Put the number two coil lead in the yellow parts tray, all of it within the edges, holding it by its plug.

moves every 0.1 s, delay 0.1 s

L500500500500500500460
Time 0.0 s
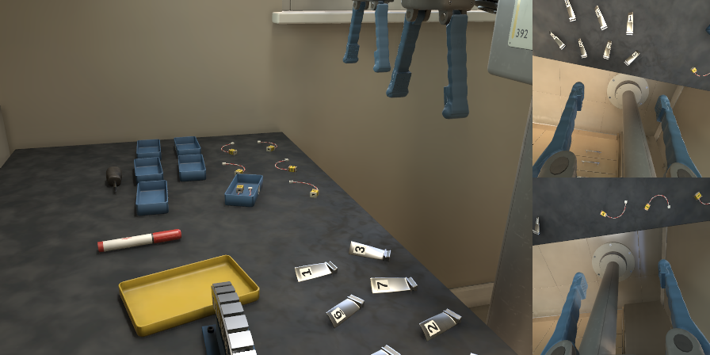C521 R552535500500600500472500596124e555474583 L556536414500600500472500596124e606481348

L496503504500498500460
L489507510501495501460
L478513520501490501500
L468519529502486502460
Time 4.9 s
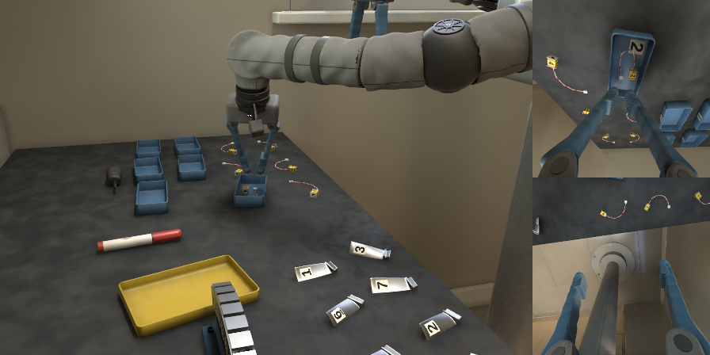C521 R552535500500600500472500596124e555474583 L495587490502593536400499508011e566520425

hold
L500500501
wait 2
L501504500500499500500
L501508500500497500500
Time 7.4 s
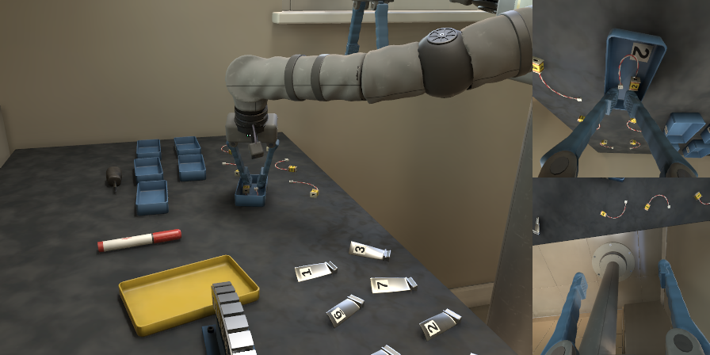C521 R552535500500600500472500596124e555474583 L495596491502594535400500506011e567523432

L500501489489500501500
L500501487488500501500
L499501486489497500500
L499501485490494500500
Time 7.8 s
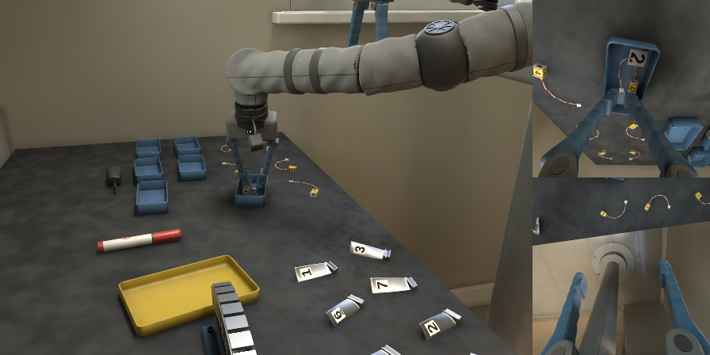C521 R552535500500600500472500596124e555474583 L495597488501597523400500506011e567520434

L499501487492492500500
L498500490494493500500
L498500494497495500500
L499501497499497500500
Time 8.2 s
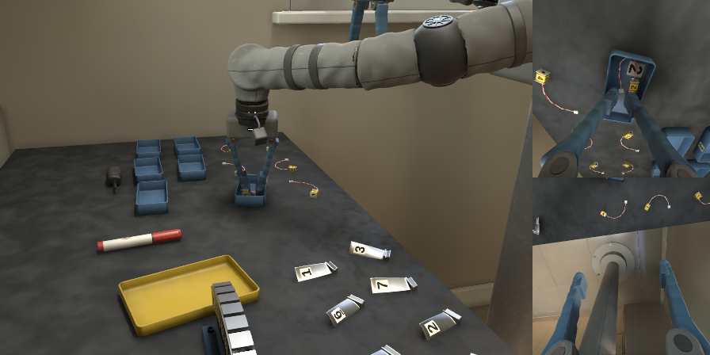C521 R552535500500600500472500596124e555474583 L494597484500599515400500498011e567519434

L500504498
L500507499
hold
hold
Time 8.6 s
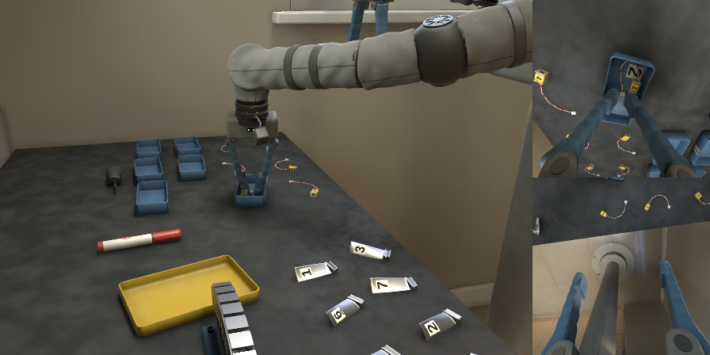C521 R552535500500600500472500596124e555474583 L494597483499599514400500496011e567520434

hold
L500506500500500500495
hold
hold
hold
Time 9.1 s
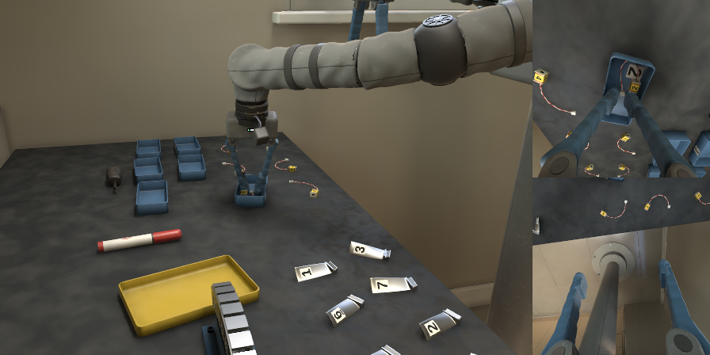C521 R552535500500600500472500596124e555474583 L494597483499599514400500496009e567519435

hold
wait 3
L501499499
L501490499500502500500
L501477499500503500500
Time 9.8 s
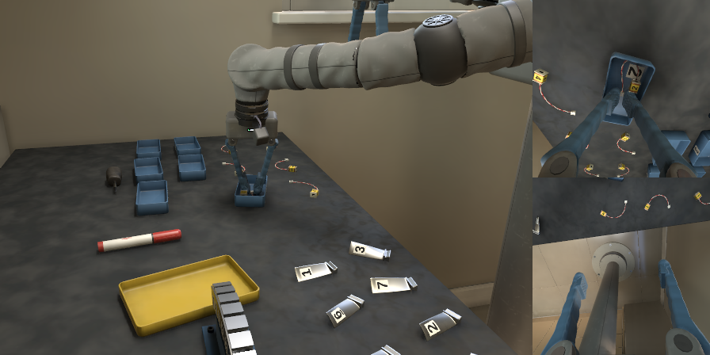C521 R552535500500600500472500596124e555474583 L494597483499599514400500496006e566519433

L501463501500505501500e496486486
L500451500500506501500
L501443500501506501500
L500436500501507501500
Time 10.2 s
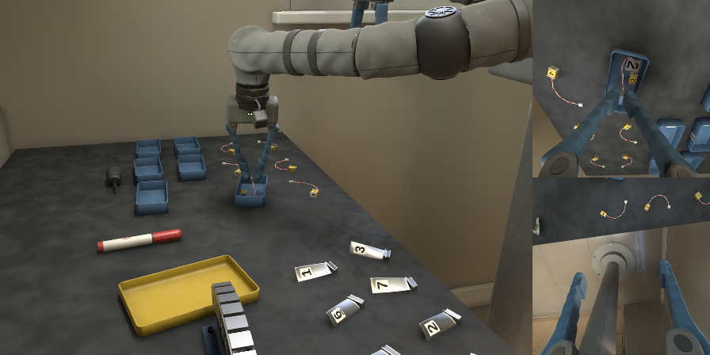C521 R552535500500600500472500596124e555474583 L494585483499599514400498502006e565513428

L501436498500508501500
L498440489499509502500
L495448476498511503500
L490465460497512505500
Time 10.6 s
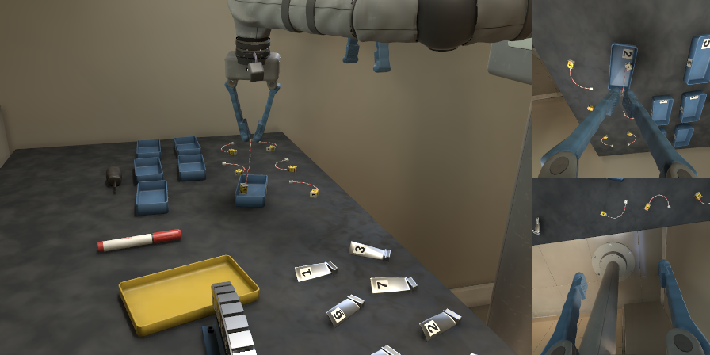C521 R552535500500600500472500596124e555474583 L494566482498599514401496509006e563504424

L486482447496512506500e502489466
L484496440495512506500e504498463
L483502437495512506500
L483504437495512507500
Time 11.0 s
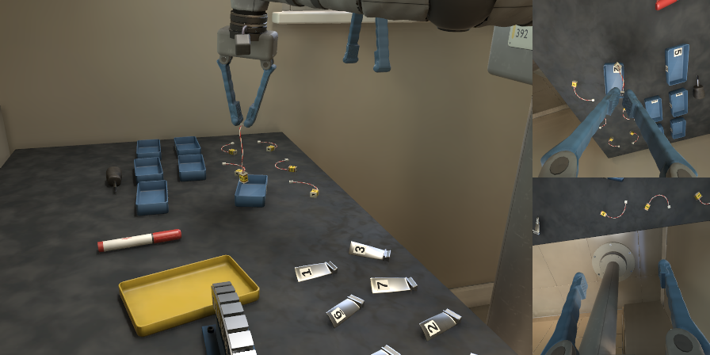C521 R552535500500600500472500596124e555474583 L489557464492599510404490525006e564499410

L483504437494512507500
L482504436494512508500
L482503437494512507500
L482504437494512507500
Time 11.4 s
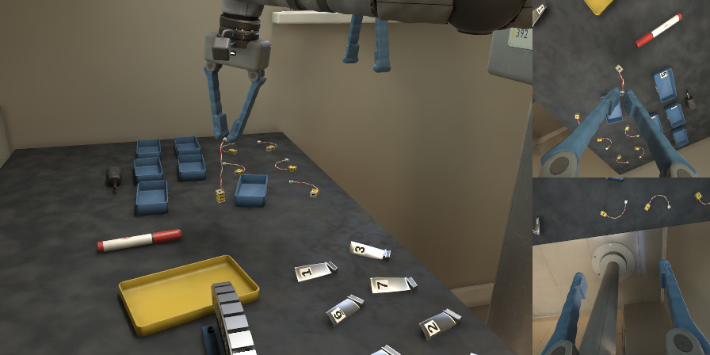C521 R552535500500600500472500596124e555474583 L484558446486599506409485538006e566498401

L483504437494512507500
L483504437494512508500
L483504437495512508500e512507473
L482504437495512508500
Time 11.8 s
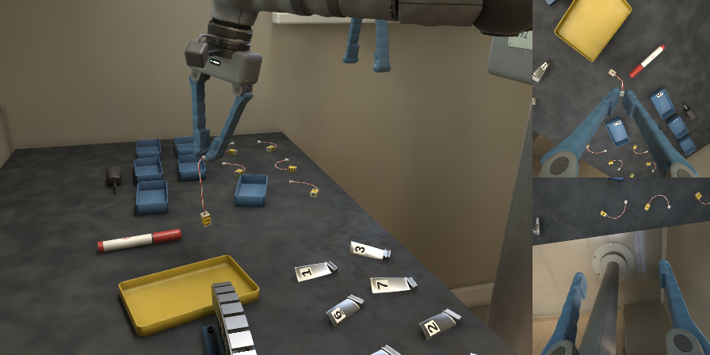C521 R552535500500600500472500596124e555474583 L478560425478598502416480551006e569498392

L482504437495512508500
L484503441494512507500
L485502445495511507500
L487502454496509506500
